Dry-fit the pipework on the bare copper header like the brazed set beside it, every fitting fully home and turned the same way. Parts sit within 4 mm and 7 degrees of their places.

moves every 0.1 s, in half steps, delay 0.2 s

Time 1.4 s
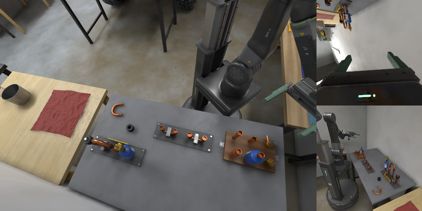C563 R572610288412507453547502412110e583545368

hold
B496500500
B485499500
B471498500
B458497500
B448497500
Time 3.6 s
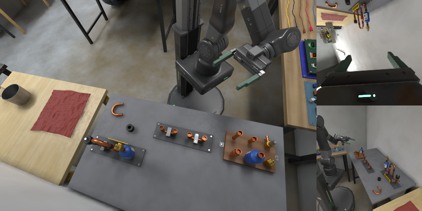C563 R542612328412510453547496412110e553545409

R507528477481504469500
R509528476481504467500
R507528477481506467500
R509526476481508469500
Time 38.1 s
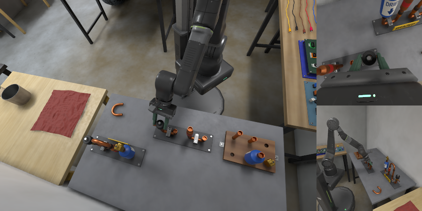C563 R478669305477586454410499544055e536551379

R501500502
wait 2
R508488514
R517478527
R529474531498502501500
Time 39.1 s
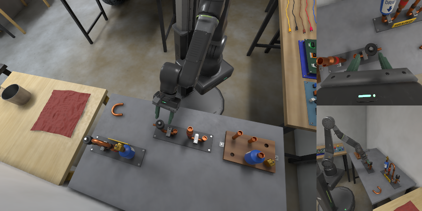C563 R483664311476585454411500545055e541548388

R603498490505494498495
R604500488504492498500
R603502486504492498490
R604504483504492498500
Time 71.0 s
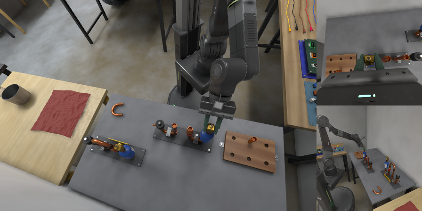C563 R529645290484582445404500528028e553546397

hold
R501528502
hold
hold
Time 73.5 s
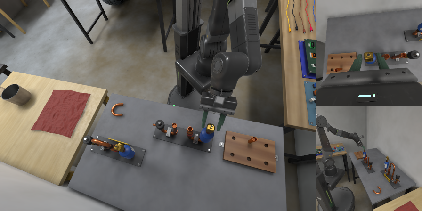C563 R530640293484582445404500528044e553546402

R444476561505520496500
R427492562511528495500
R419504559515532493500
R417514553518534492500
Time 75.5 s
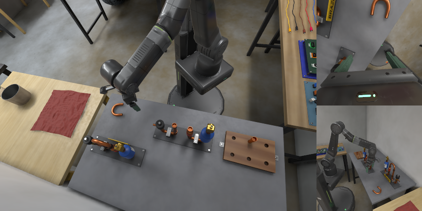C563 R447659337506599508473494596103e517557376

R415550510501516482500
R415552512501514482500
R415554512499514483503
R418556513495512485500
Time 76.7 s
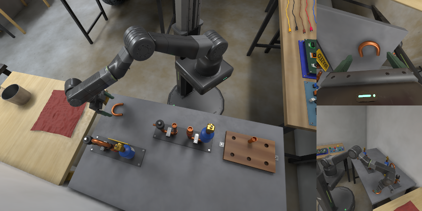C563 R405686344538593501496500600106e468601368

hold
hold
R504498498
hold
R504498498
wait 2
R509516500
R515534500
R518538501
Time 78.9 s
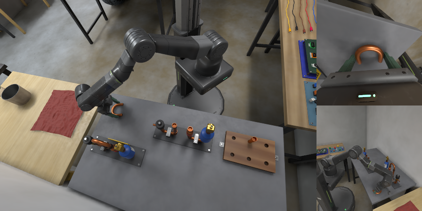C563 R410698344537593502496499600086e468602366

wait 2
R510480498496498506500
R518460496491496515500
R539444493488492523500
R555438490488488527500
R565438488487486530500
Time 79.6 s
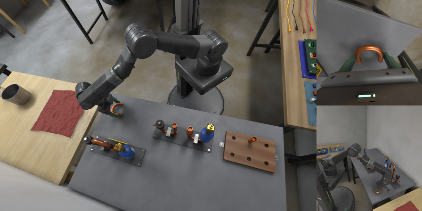C563 R412694343533595499495502600086e472595367

R569444486487486530500
R567450487486484528500
R564452486486484528500
R563454484485484529500
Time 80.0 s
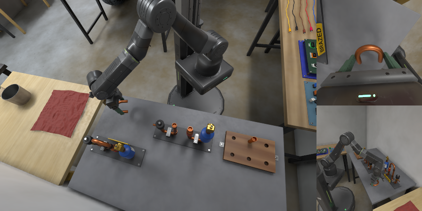C563 R425681341511599492483510598086e492572372

R563456484485484529500
R563460484486482526500
R562462481486482526500
R558462478486482526500
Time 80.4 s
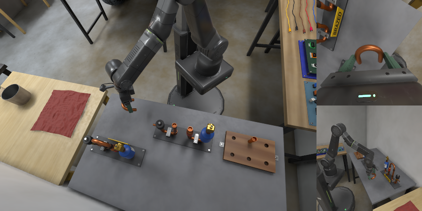C563 R439671338491598481468515594086e512558380

R558462478485480525500
R559466475483480525500
R558468473483480525500
R559468471485480525500
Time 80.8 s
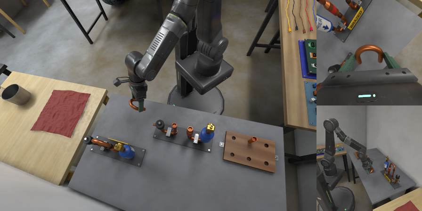C563 R452663333476591468452517586086e528551388

R558470469485480525500
R558472467482478524500
R559472465481478522500
R560474462481478522500
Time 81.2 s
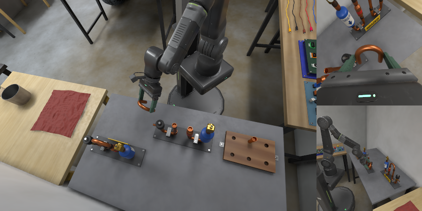C563 R464657326465581453436516575086e540547396

R561474459481476522500
R562476457483476521500
R564478453483476521500
R566478452480476520500
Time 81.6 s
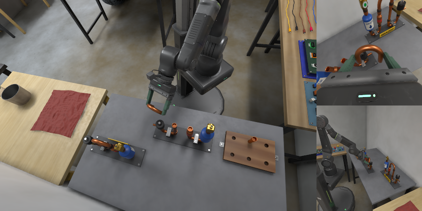C563 R475652319462568438423514563086e547546401

R568478451480476518500
R573482449480474518500
R571488452481476517500
R560502462487480515500
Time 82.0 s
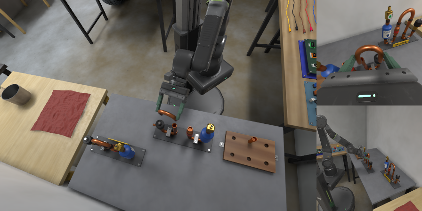C563 R491646308465551421411507544086e549546401

R544512471492486510500
R524510485496492506500
R508504494
hold
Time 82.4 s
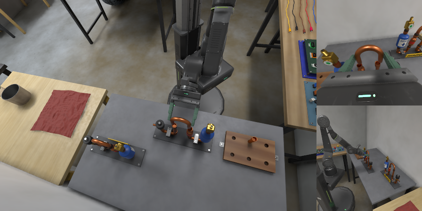C563 R503646299472539412405501530086e548547394

hold
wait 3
R499500503
hold
hold
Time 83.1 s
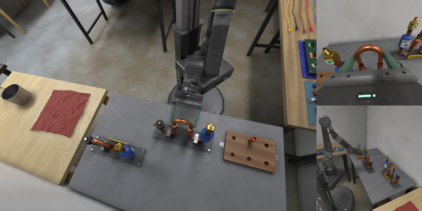C563 R504647298473538412404500529086e548547393

R501498502
hold
R501500502
R501508502
R501514502
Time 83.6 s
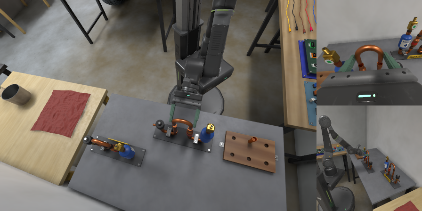C563 R504647299473538412404500529086e548547393

R501514502
R501514502
R501516502
R503518501
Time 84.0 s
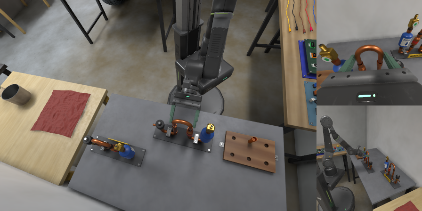C563 R504650299473538412404500529086e547548390

R503518501
R501520502502498499500
R501520502505498498500
R501520502505500498500
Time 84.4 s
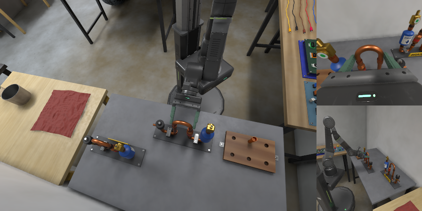C563 R504654299473538411404500529086e546549385

R501524502
R501524502509500496500
hold
R501524502
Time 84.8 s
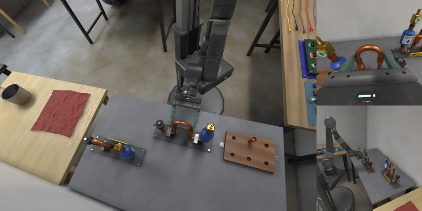C563 R504654299474537411404500528086e545549382

hold
hold
R501516502506502499500
R501508502504502500500
R501502502
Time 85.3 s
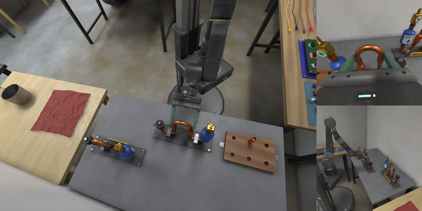C563 R504654299474538411404500528086e545549382

R500498500502500499500
R500496500
hold
hold
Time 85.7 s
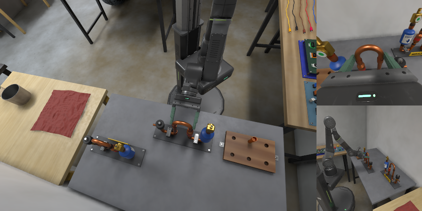C563 R504654299474539412404500528086e545549384

R501498502499500503516
hold
R503498501
R503498501500500500500
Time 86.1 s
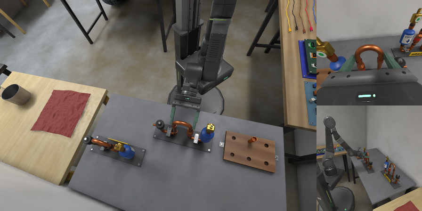C563 R504654299474539412404500528086e545549384

hold
hold
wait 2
R505494515
R509486529
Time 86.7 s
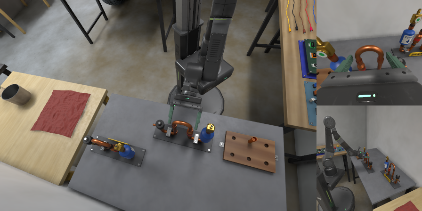C563 R504654299474539412404500528102e545549384

R512480541
R514474546
R517466552
R518460553
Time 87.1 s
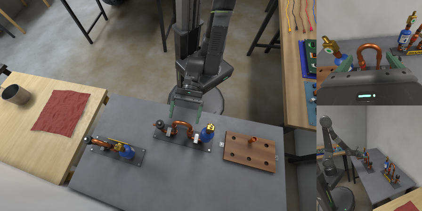C563 R506651306474539412404500528102e547547391

R519454557
R519450555
R514458544
R509470529
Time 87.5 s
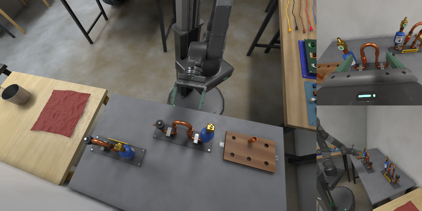C563 R509643316473538412404500529102e553546414

R506484513
hold
R500500500
hold
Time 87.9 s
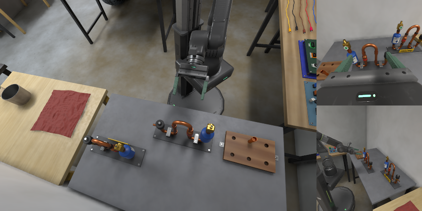C563 R511636323474538412404500529102e558548433

hold
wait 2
R501500497
hold
R501500497
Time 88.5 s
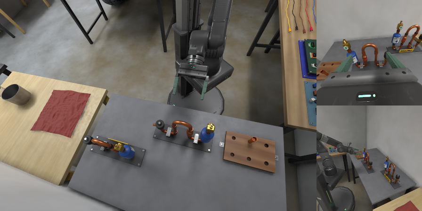C563 R511636324474539412404500528102e558548433

hold
hold
hold
hold
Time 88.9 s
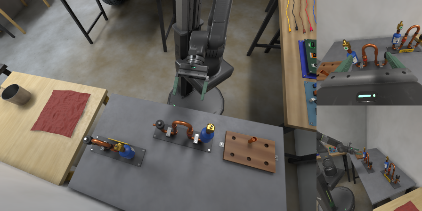C563 R511636323474539412404500528102e558548433

hold
hold
hold
hold
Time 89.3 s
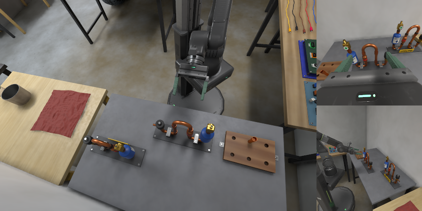C563 R511636323474539412404500528102e558548433

done
